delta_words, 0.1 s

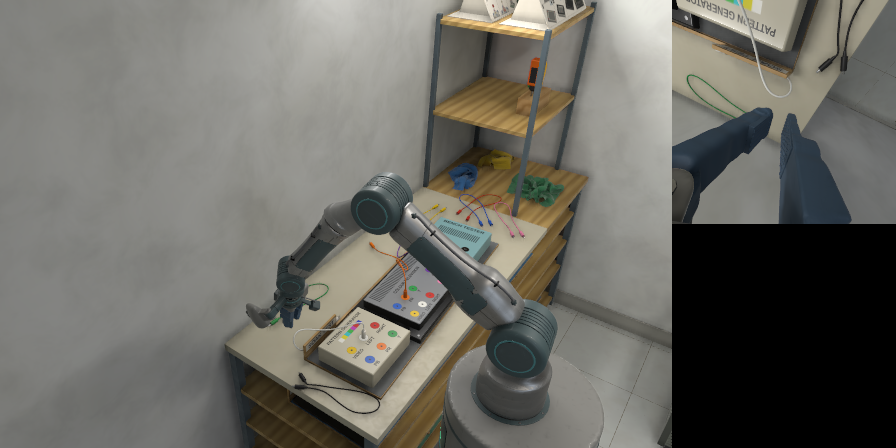R -155 1143 1222, -10 95 31, -54 21 -82, 16. Base. Camera 1325, -1 55 83, 100 2 0

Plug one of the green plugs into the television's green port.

R left 5 down 10 away 20 tipnear 3 cw 14 tipleft 5 B500500500
